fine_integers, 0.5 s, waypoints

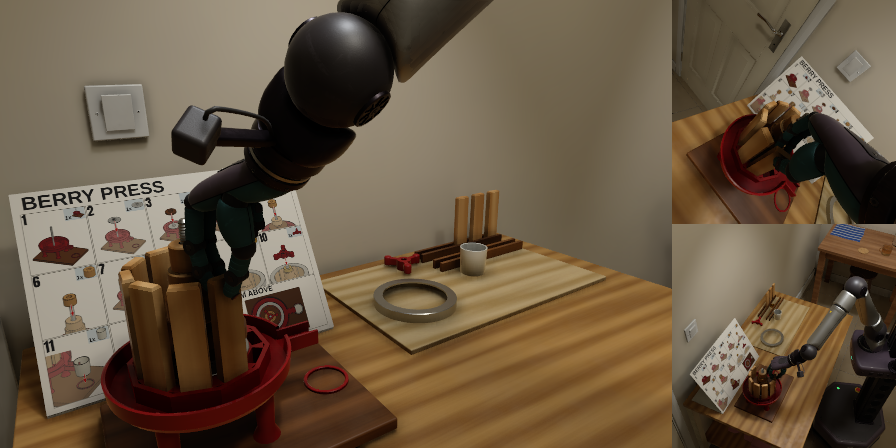R 558 281 218, 14 0 -99, 99 4 14, 7, tips 16 36 124, 23 58 125, 6 57 125, -10 43 56, -22 41 51. Base. Camera 187 526 402, 64 -71 -29, -75 -66 -3
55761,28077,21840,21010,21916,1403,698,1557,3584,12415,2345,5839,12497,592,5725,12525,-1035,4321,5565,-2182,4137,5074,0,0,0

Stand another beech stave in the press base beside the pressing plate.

56061,26196,24638,21010,21915,1401,2537,1557,2546,12434,2353,6843,12492,601,6839,12538,-1035,4121,5965,-2182,4037,5374,-12,-14,0
